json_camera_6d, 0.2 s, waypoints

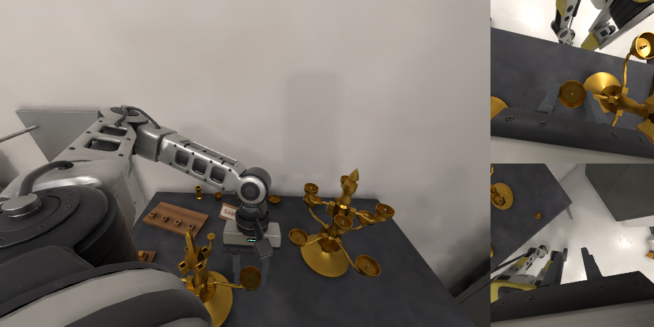R 419 221 7, 9 72 68, 89 25 -39, 35. L 11 245 407, -3 97 22, -100 -4 6, 45. Base. Head 48 33. Camera 559, 0 -84 -54
{"right": {"position": [0.419, 0.221, 0.007], "rotation": [0.454, -0.641, 0.619, 0.887, 0.254, -0.387], "gripper": 0.035}, "left": {"position": [0.011, 0.245, 0.407], "rotation": [-0.064, 0.222, -0.973, -0.998, -0.042, 0.057], "gripper": 0.045}, "base": [0.000, 0.000, 0.000], "head": [0.835, 0.572]}

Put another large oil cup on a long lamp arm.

{"right": {"position": [0.419, 0.222, 0.007], "rotation": [0.453, -0.643, 0.617, 0.887, 0.254, -0.386], "gripper": 0.035}, "left": {"position": [0.011, 0.245, 0.407], "rotation": [-0.056, 0.225, -0.973, -0.998, -0.029, 0.050], "gripper": 0.059}, "base": [0.000, 0.000, 0.000], "head": [0.833, 0.572]}
